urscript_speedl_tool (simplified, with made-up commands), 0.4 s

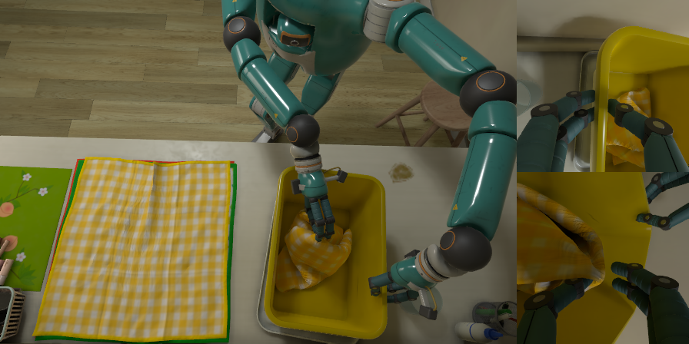R 171 759 166, 21 55 -81, 17 -84 -52, 22, tips 0 -20 145, 12 18 146, -12 19 147. L 295 757 33, -27 93 -25, -96 -25 13, 5, tips 0 11 145, 12 -15 146, -12 -7 146. Camera 960, 4 92 38, 100 -4 0

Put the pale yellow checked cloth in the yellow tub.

right: speedl(in_tool([0.000, 0.015, -0.022, 0.01, 0.01, -0.03]), a=5)
right: rq_move(171)
right: set_thumb([0.000, -0.020, 0.001])
right: set_index([0.000, 0.021, 0.003])
right: set_middle([0.000, 0.021, 0.000])
left: speedl(in_tool([0.000, 0.000, 0.000, 0.00, 0.00, 0.00]), a=5)
left: rq_move(255)
left: set_thumb([0.000, 0.000, 0.000])
left: set_index([0.000, 0.000, 0.000])
left: set_middle([0.000, 0.000, 0.000])
